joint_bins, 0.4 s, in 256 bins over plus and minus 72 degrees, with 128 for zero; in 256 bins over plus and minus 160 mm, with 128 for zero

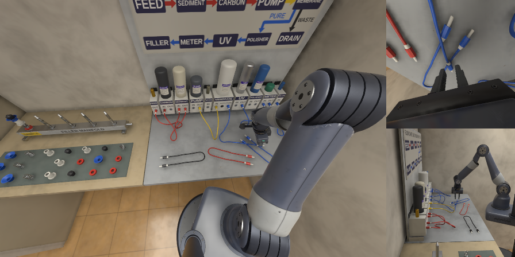R joints -8 38 100 -30 43 102, 485 -20 49, 10 -34 -94, 95 32 -1, 25. Torso joints 503. Base. Head 23 54. Camera 8 182 678, 54 23 -81, 39 -92 0

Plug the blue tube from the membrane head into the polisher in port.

133 129 127 138 124 114 57 128 128 128 128 128 128
